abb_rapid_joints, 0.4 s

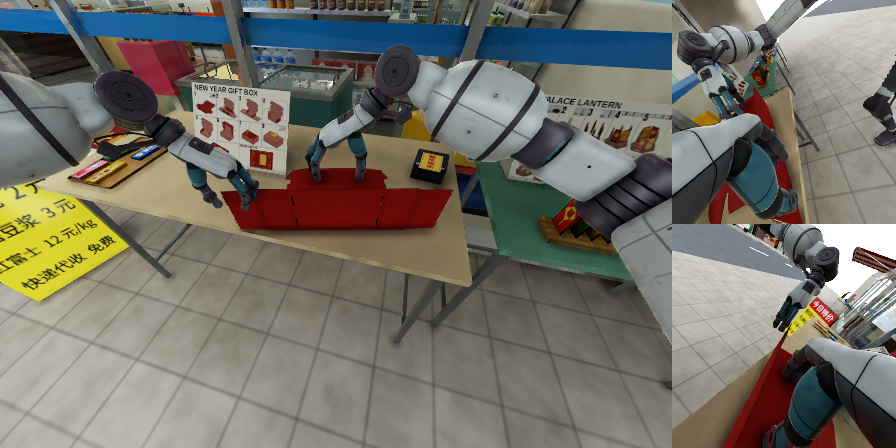R joints 107 36 -69 97 100 -71 -33, 721 -6 997, 3 1 -100, 1 100 1, 90, tips 21 3 154, 30 113 155, 6 113 154. L joints 124 66 -95 107 121 -65 -56, 641 262 968, 0 0 -100, -1 100 0, 48, tips 22 -24 153, 29 -93 154, 6 -92 154. Torso joints 396. Base. Head 0 48. Camera 225 0 1345, 67 0 -74, 0 -100 0
T_ROB_R: MoveAbsJ [106.9,36.3,-69.0,96.8,99.7,-71.3,-33.5], vmax, fine, tool0;
T_ROB_R: g_MoveTo 90.1;
T_ROB_R: Set_thumb [21.5,2.8,153.6];
T_ROB_R: Set_index [29.7,113.1,154.6];
T_ROB_R: Set_middle [5.9,113.5,154.4];
T_ROB_L: MoveAbsJ [123.8,66.4,-95.4,106.7,121.1,-64.9,-56.4], vmax, fine, tool0;
T_ROB_L: g_MoveTo 48.0;
T_ROB_L: Set_thumb [21.6,-23.8,152.9];
T_ROB_L: Set_index [29.5,-92.6,154.4];
T_ROB_L: Set_middle [5.9,-91.9,154.3];
Set_torso [396.2];
Set_base [0.0,0.0,0.0];
Set_head [0.0,47.9];

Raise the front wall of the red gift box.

T_ROB_R: MoveAbsJ [106.1,36.1,-69.6,96.4,99.8,-71.5,-34.2], vmax, fine, tool0;
T_ROB_R: g_MoveTo 88.8;
T_ROB_R: Set_thumb [23.2,4.4,154.0];
T_ROB_R: Set_middle [7.8,113.4,155.6];
T_ROB_L: MoveAbsJ [123.6,65.8,-95.4,105.9,121.2,-64.9,-56.6], vmax, fine, tool0;
T_ROB_L: g_MoveTo 47.8;
T_ROB_L: Set_thumb [21.7,-23.6,152.9];
T_ROB_L: Set_middle [5.9,-92.0,154.3];
Set_base [0.1,0.0,0.0];
